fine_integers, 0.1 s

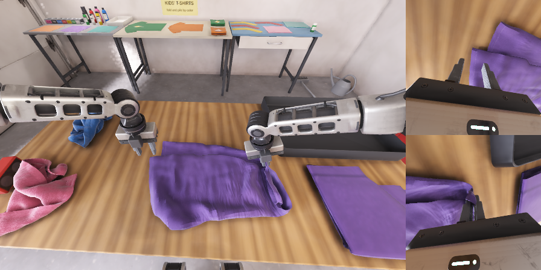R 420 -234 34, -1 -37 -93, -3 -93 37, 5. L 441 204 75, -1 0 -100, 9 -100 0, 42. Base. Head 0 48. Camera 119 0 522, 67 0 -74, 0 -100 0
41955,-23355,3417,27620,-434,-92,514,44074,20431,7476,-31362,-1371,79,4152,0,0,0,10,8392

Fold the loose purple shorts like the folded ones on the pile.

41959,-23366,3391,27608,-436,-97,422,43993,20282,6980,-31335,-1916,64,4152,-9,0,0,9,8393
